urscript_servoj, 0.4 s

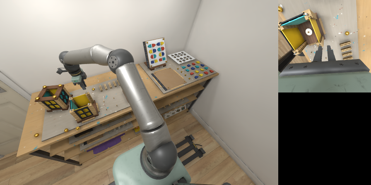R joints 0 49 42 70 -32 72 -35, 626 242 196, 0 0 -100, 97 -24 0, 16. Torso joints 579. Base. Camera 2 116 726, 58 -29 -76, -44 -90 0
servoj([0.0026, 0.8572, 0.7346, 1.2170, -0.5605, 1.2609, -0.6079])
rq_move(218)
set_torso([0.579])
set_base([0.000, 0.000, 0.0000])

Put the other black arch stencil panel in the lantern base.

servoj([0.1132, 0.8587, 0.6313, 1.1373, -0.4810, 1.2863, -0.2858])
rq_move(204)
